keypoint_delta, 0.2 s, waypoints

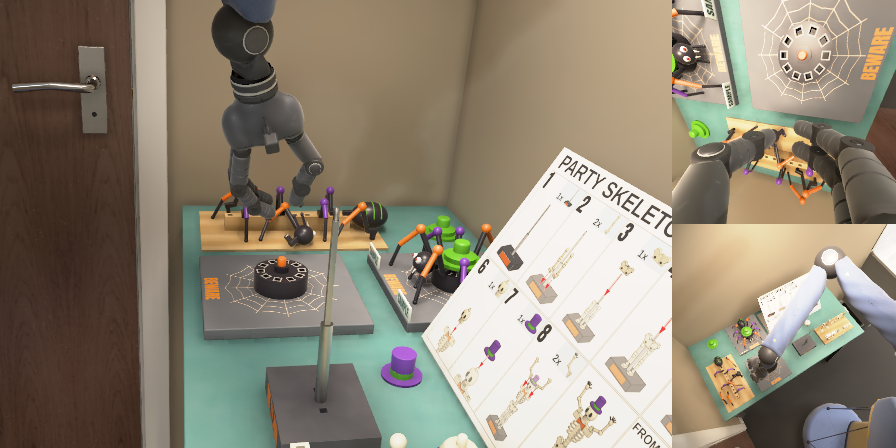R -54 360 983, 20 93 30, -96 26 -14, 22, tips 0 -23 177, 15 22 178, -15 22 178. Base. Camera 1276, 3 37 93, 100 -8 0

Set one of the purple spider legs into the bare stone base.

R508498510489501507501501497t500500500i500500500m500500500 B500500500
